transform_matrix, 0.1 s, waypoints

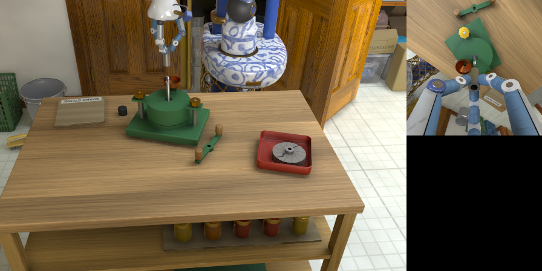R 475 -287 271, 0 1 -100, 19 -98 -1, 14, tips 0 -14 146, 13 7 146, -13 8 146. Base. Camera 1572 -287 761, -80 8 -59, 9 100 2
matrix: 0.981 0.194 0.004 0.475 0.194 -0.981 0.013 -0.287 0.007 -0.012 -1.000 0.271; gripper: 0.014; thumb: 0.000 -0.014 0.146; index: 0.013 0.007 0.146; middle: -0.013 0.008 0.146
base: 0.000 0.000 0.000

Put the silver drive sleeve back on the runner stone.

matrix: 0.982 0.190 0.003 0.475 0.189 -0.982 0.013 -0.287 0.006 -0.012 -1.000 0.271; gripper: 0.000; thumb: 0.000 -0.003 0.140; index: -0.001 0.001 0.138; middle: 0.002 -0.002 0.137
